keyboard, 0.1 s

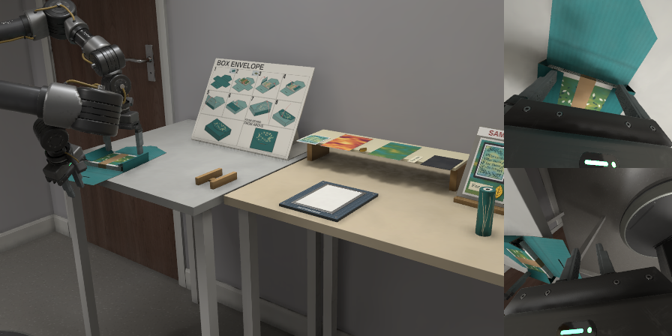R -510 572 1534, 5 89 45, -44 42 -79, 30. L -425 541 1799, 1 100 3, 91 1 -40, 110. Base. Camera 576, -1 33 95, 100 3 0

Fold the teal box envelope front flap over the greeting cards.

R> d1 f5 w2
